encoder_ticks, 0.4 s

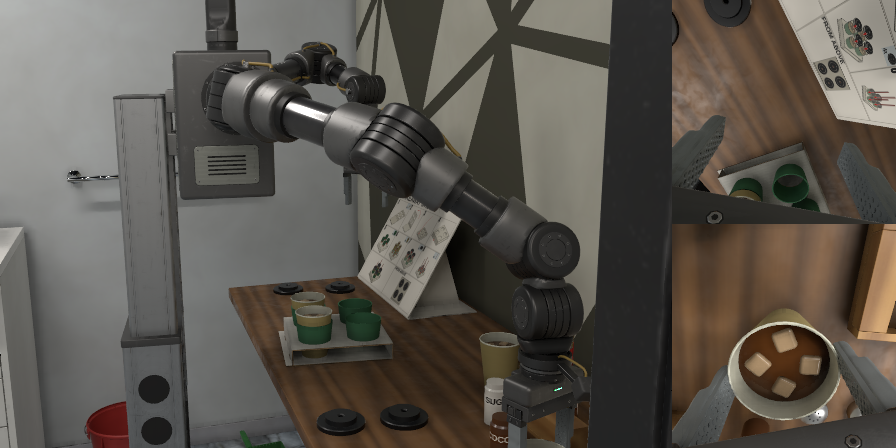R joints 77 62 -121 55 -50 18 -23, 441 -676 96, 0 0 -100, -91 -41 0, 79. L joints 109 50 -119 127 -72 1 39, 415 330 287, 0 0 -100, 81 -59 0, 93. Torso joints 888. Base. Camera 9 -1562 614, 17 97 -20, 99 -17 -1
2923,2753,666,2673,1484,2248,1788,79,3290,2618,694,3499,1234,2065,2487,93,888,0,0,2048

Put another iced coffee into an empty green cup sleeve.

2949,2768,667,2702,1462,2233,1787,70,3290,2619,694,3499,1235,2064,2487,93,888,0,0,2048
